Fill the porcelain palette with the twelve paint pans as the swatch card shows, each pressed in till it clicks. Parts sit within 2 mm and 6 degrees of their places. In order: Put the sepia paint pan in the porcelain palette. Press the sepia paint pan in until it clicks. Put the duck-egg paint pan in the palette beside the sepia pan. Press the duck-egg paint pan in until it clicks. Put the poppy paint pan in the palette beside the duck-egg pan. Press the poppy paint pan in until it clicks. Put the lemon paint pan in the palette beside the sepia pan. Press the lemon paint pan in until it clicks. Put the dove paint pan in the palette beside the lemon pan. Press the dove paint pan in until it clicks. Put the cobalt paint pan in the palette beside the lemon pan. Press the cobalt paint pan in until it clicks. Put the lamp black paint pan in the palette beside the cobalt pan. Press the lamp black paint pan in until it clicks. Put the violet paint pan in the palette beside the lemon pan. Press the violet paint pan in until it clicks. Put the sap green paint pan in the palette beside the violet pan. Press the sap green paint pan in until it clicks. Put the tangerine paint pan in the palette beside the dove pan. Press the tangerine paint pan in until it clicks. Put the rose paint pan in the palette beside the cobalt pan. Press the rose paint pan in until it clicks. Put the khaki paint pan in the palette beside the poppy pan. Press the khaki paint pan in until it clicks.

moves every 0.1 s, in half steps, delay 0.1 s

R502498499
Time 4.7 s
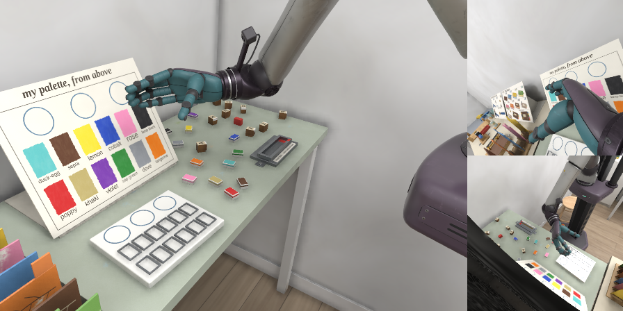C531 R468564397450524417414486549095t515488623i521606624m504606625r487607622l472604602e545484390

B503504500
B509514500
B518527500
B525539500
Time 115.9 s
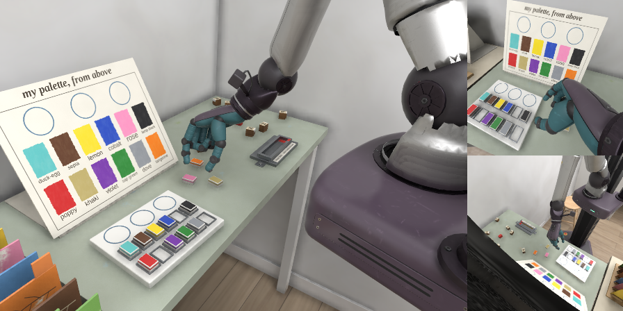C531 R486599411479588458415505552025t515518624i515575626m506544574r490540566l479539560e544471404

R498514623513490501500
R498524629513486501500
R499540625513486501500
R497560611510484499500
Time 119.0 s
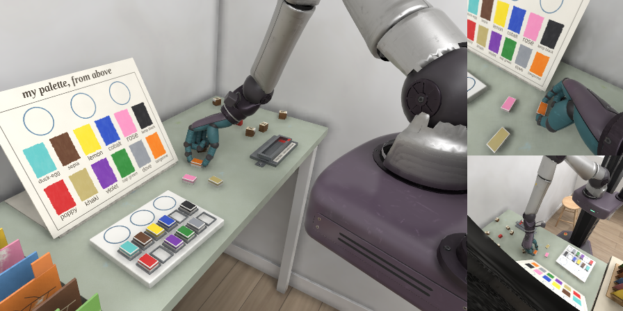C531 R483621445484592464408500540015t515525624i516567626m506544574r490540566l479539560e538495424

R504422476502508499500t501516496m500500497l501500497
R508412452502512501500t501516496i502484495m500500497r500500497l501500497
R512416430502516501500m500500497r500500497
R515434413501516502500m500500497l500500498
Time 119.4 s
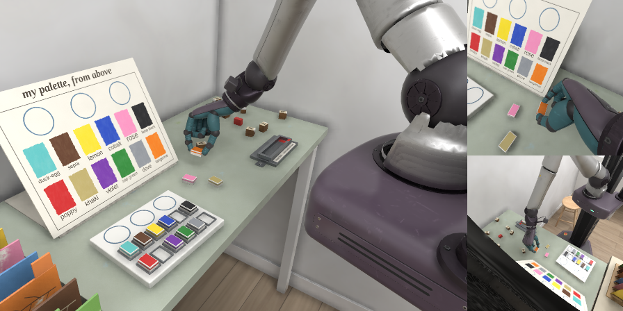C531 R483608440482592466410499544013t515526624i516565625m506544570r490540562l479539556e541481414

R518452406500514500500m500500497r500500497l500500498
R517470402498510501500
R517480404m500500497r500501497l500501498
R516488406498504501500
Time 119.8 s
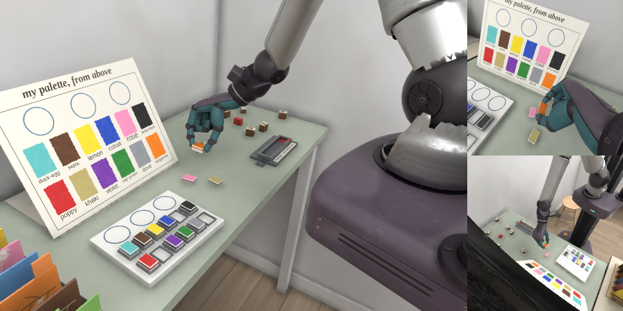C531 R486600425479592468414498551013t515526624i515565625m506544567r490540559l479539553e544472406

R516494408498504499500m500500497
R517500410498504499500t501516496m500501498r499501499l500501499
R517504412
R516510415498504501500
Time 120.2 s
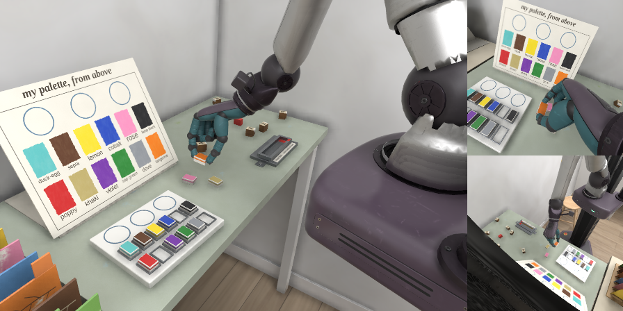C531 R488599409479592467416499553014t515526624i515565625m506544564r490541557l479541552e543468400

R517514417m500500499r500501499l500501499
R516524421500504500500
R513534428499504498500
R513546442499506498500
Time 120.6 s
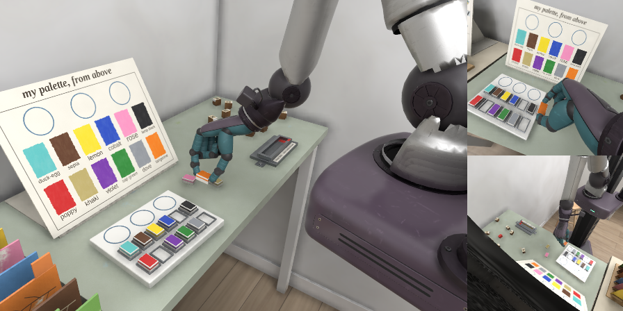C531 R491602395478592467417500555014t515526624i515565625m506545563r490542556l478542551e535470397

R511556456
R509556473500504500500
R506548484
R504530493
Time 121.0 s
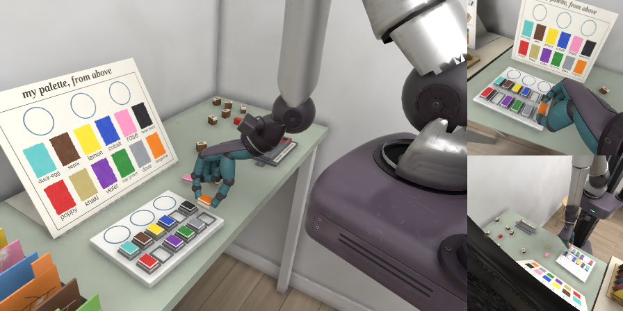C531 R492611388478592468418500557014t515526624i515565625m506545563r490542556l478542551e525479401

R501514498
hold
hold
hold
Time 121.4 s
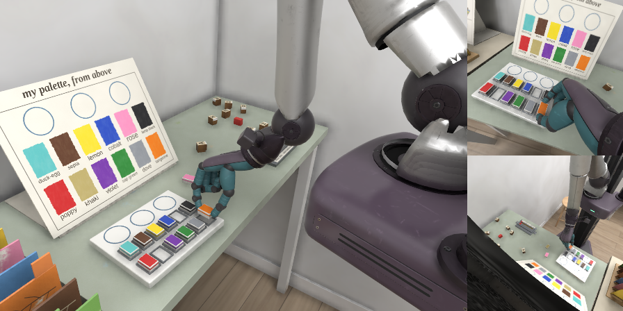C531 R492614388477592468418500558014t515526624i515565625m506545563r490542556l478542551e523481402

hold
hold
hold
R502500501
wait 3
R502506499
R502514499
R502518499
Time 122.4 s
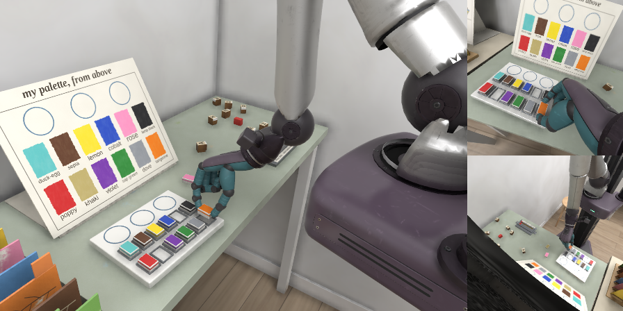C531 R492615388477592468418500558014t515526624i515565625m506545563r490542556l478542551e522483402

R502516499t501513497i502488497r500501500
Rt500504499i500496499r500501500
R504502499t500499500i500501500r500499500
R504500499t500498500i500502500r500499500
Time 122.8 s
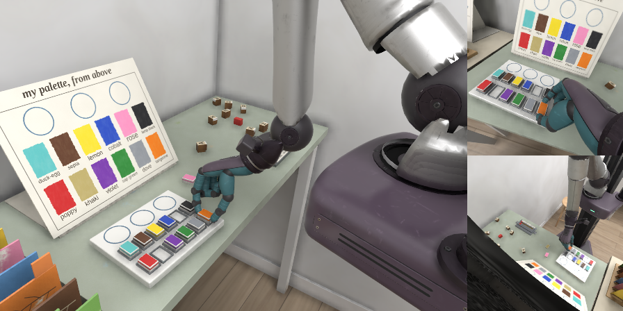C531 R492617388477592468418500558015t515525624i515566625m506545563r490543556l478542551e521485404

Rt500499500i500501500
Rt500498500i500502500
hold
Rt500499500
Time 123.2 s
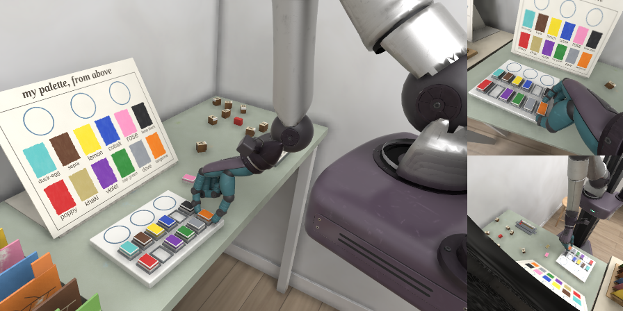C531 R492617388477592468418500558019t515523624i515569625m506545563r490542556l478542551e521485404

R502496499i500502500m500499505r500498502l500499501
R502478499497500497500m500499506r500499506l501498505
R504460499494500493500m500500506r500499505l500498504
R520462488490500486500i500501500m500500506l501498504
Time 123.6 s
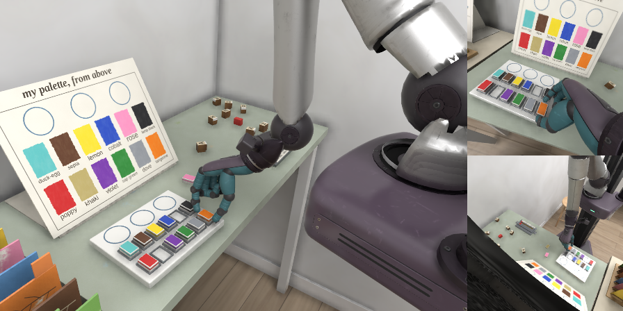C531 R492616388478592467418501558019t515522624i515571625m506544567r490540560l478540554e521484403

R536480480489500482500m500500506r500500502l500499504
R534504480489500484500m500499504r500500502
R522518488m500500502r500500502
R509526495r500500502l501500502
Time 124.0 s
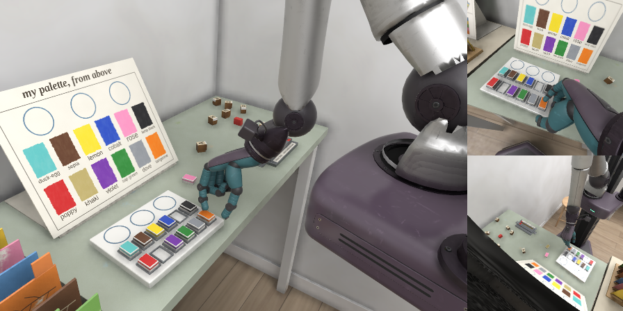C531 R497614385487591461419513557019t515522624i515571625m506543574r490540563l478539558e527477400

R506526498r500500502
R507530496r500500502
R509534495i498505501
R507532496i497510503
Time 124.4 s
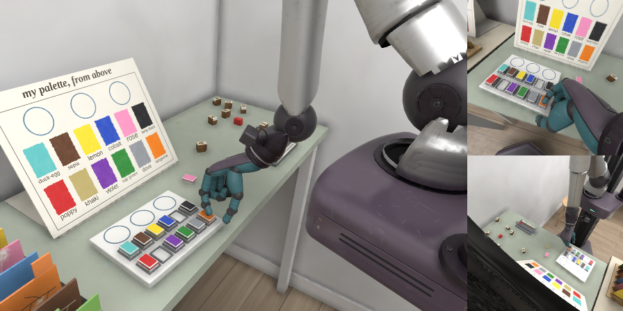C531 R497615385485591462419511557015t515522624i517563622m506543574r490540565l479539560e525480402

R509524493i497513504
R509498493i496516505
R507474494i495519505
R503470497i495520504
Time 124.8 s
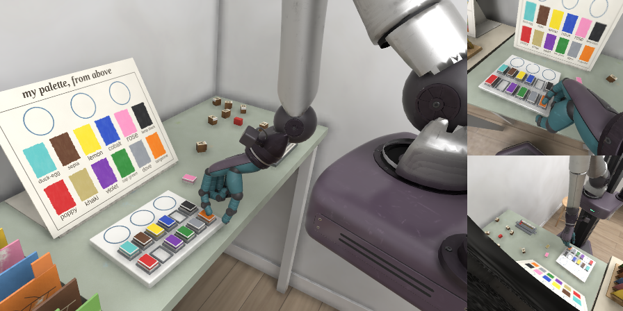C531 R497614385486591461419512557017t515522624i516567625m506543574r490540566l479539560e526478401

Ri496517502
Ri501499500
Ri502491499
Ri502490499
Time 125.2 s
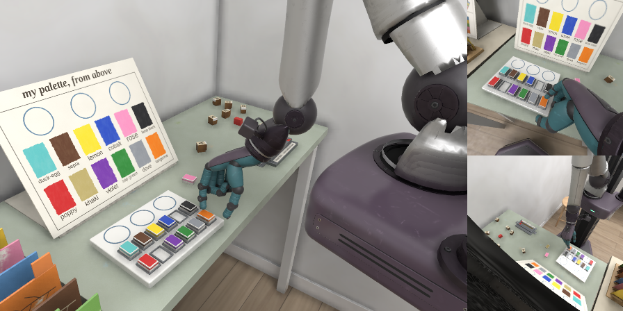C531 R497612385487591461419513557024t515522624i513580626m507543574r490540566l479539560e529475400

hold
R502506499
R504518499
R504530499
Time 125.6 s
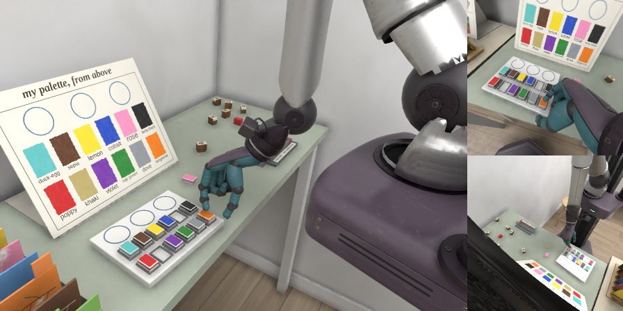C531 R497613385487591461419513557020t515522624i515572626m507543574r490540566l479539560e528476400

R506534498
R509536495
R510544491e461548517
R514546490
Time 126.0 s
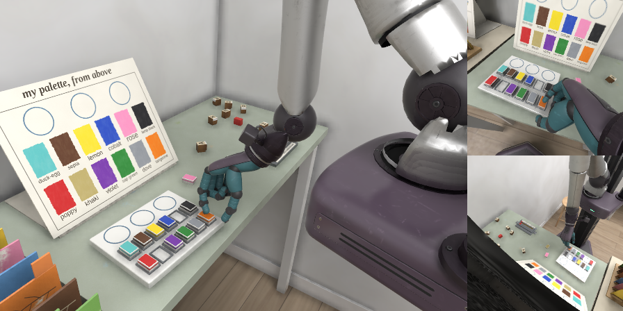C531 R496615386484591462419509558017t515522624i517566623m506543574r490540566l479539560e525480403

Ri497507502
R515522488i496510504
R511486489i496511505
R510470491i495512505
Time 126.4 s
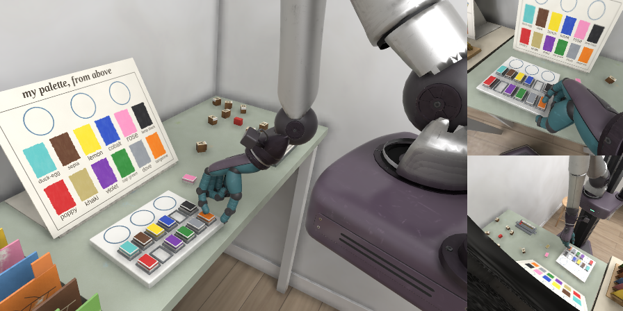C531 R497615385484591462419509557018t515522624i517568624m506543574r490540566l479539560e525480402

R505474495i495511502
Ri498503500
Ri501496499
Ri502494499
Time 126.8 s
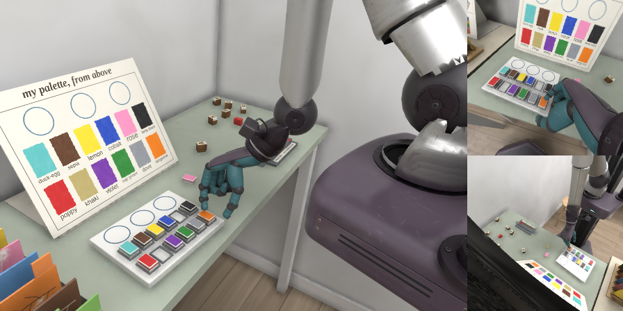C531 R497612385487591461419513557023t515522624i513577627m507543574r490540566l479539560e528476399

hold
R502496499t500496500i501501499
R501484502
R500468506499500502500
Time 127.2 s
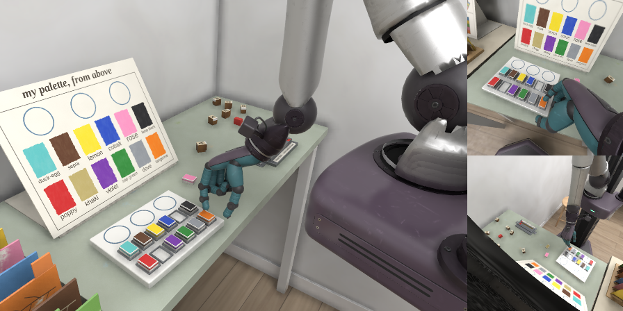C531 R497611385487591461419513557023t515520624i515574625m507543574r490540566l479539560e529474399

R498458515499498504500
R494456524498496507500
R490464538496496509500
R486470547495496512500
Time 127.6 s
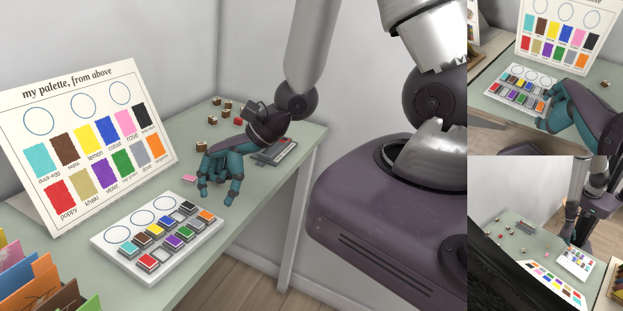C531 R496604388485590460418511556025t515518624i515575625m506543574r490540566l479539560e538469398

R484480556495496512500
R483484561497494511500
R483492565496494509500
R481496565494494510500
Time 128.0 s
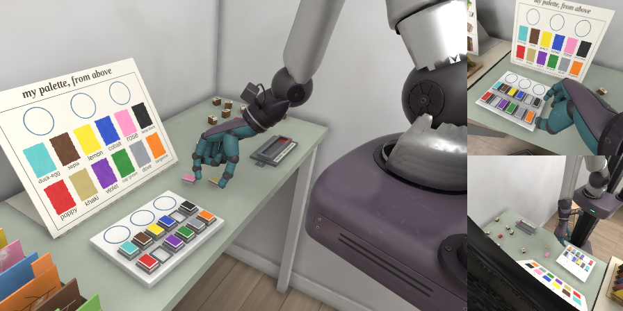C531 R492601398480588457415507553025t515518624i515575625m506543574r490540566l479539560e546470404

R479500568494496510500e519526540
R480502570495496512500e511528539
R480506572495494512500
R481512574494492510500
